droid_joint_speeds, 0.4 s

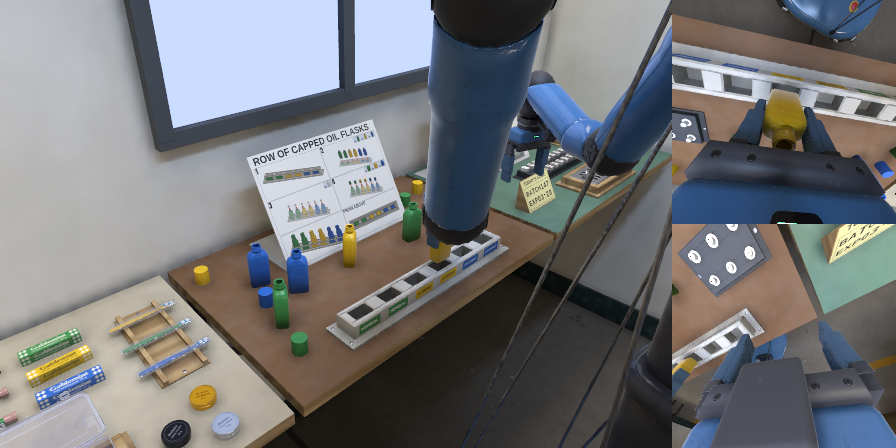R joints 20 24 80 0 -104 -15, 549 -386 176, 0 0 -100, -8 -100 0, 94. L joints -37 21 74 0 -95 51, 468 -73 116, 0 -1 -100, -25 97 -1, 50. Torso joints 831. Base. Camera -310 570 710, 78 -38 -49, -45 -89 -2

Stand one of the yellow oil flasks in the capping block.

[0.00, 0.00, 0.00, 0.00, 0.00, 0.00, 0.00, -0.01, 0.02, -0.24, -0.01, 0.21, 0.02, 0.56, 0.000, 0.000, 0.000, 0.000]
